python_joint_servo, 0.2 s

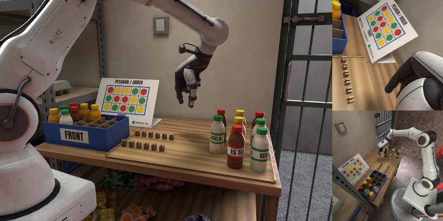R joints 24 31 79 17 79 -115, 683 -127 173, -1 0 -100, 58 81 -1, 30, tips 21 30 177, 22 102 178, 9 62 105, -14 57 94, -30 55 85. Torso joints 466. Camera -200 -496 379, 86 45 -25, 46 -89 0
arm.servo_j([0.414, 0.541, 1.377, 0.294, 1.386, -2.015])
arm.gripper.move(0.030)
arm.move_thumb(0.021, 0.030, 0.177)
arm.move_index(0.022, 0.102, 0.178)
arm.move_middle(0.009, 0.062, 0.105)
arm.move_ring(-0.014, 0.057, 0.094)
arm.move_little(-0.030, 0.055, 0.085)
torso.move(0.466)

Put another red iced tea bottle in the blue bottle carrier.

arm.servo_j([0.477, 0.653, 1.201, 0.235, 1.498, -2.062])
arm.gripper.move(0.031)
arm.move_index(0.021, 0.102, 0.178)
arm.move_middle(0.009, 0.062, 0.106)
arm.move_little(-0.030, 0.056, 0.084)
